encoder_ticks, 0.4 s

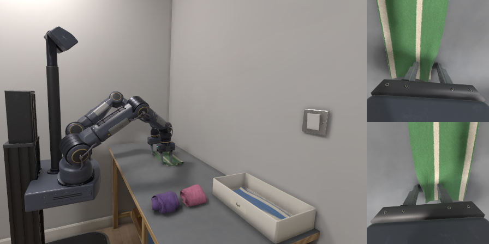R joints -16 61 8 67 -32 60 -50, 583 -11 779, 7 0 -100, 100 -2 7, 49. L joints 4 50 13 77 -37 56 -67, 586 188 779, 8 0 -100, -100 2 -8, 49. Torso joints 409. Base. Camera 65 -1225 1231, 46 88 -14, 89 -46 4
1861,2738,2144,2816,1681,2729,1477,49,2098,2615,2192,2926,1628,2687,1288,49,409,0,0,2048

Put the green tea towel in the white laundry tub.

1862,2742,2143,2818,1680,2723,1478,49,2098,2617,2190,2929,1626,2681,1291,49,409,0,0,2048
